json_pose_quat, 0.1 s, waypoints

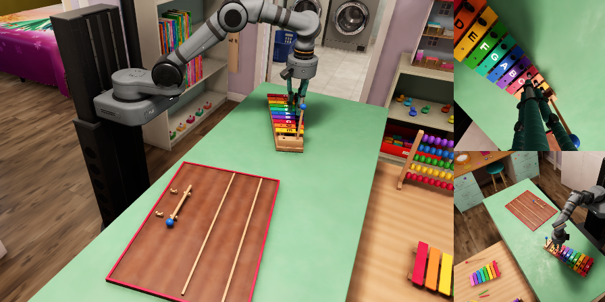R 625 221 102, 1 1 -100, 93 37 1, 22. Base. Camera 874 -839 665, -36 73 -58, 89 46 2
{"arm": {"position": [0.625, 0.221, 0.102], "rotation": [0.001, 0.561, 0.828, 0.004], "gripper": 0.022}, "base": [0.000, 0.000, 0.000]}

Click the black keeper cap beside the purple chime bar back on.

{"arm": {"position": [0.625, 0.219, 0.103], "rotation": [0.000, 0.566, 0.825, 0.005], "gripper": 0.023}, "base": [0.000, 0.048, 0.000]}
